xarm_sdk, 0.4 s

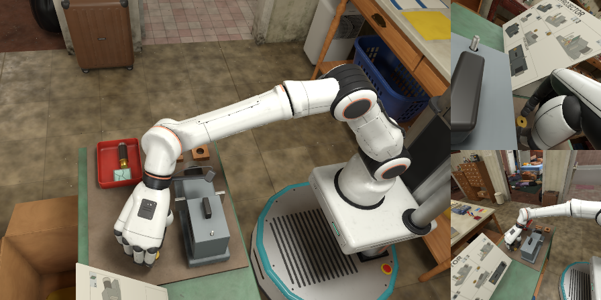R 749 110 39, 4 7 -100, 50 86 8, 11, tips 22 42 177, 22 87 178, 8 61 105, -14 57 94, -30 55 85. Base. Camera 760 455 893, -25 -57 -78, -96 26 11
arm.set_servo_cartesian([749.1, 109.9, 39.1, 175.6, -0.2, 149.9])
arm.set_gripper_position(66)
arm.move_thumb(21.7, 42.4, 176.7)
arm.move_index(22.2, 87.4, 178.3)
arm.move_middle(8.5, 61.4, 105.1)
arm.move_ring(-13.8, 56.9, 94.1)
arm.move_little(-30.0, 55.4, 84.6)
base.move(0.0, 0.0, 0.0)

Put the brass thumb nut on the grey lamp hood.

arm.set_servo_cartesian([749.1, 109.3, 33.8, 175.5, -0.1, 149.9])
arm.set_gripper_position(33)
arm.move_thumb(21.2, 46.4, 176.7)
arm.move_index(22.4, 82.5, 177.2)
arm.move_middle(8.3, 61.5, 105.3)
arm.move_ring(-14.3, 56.9, 94.0)
arm.move_little(-29.8, 55.4, 84.1)
base.move(0.2, 0.1, 0.0)
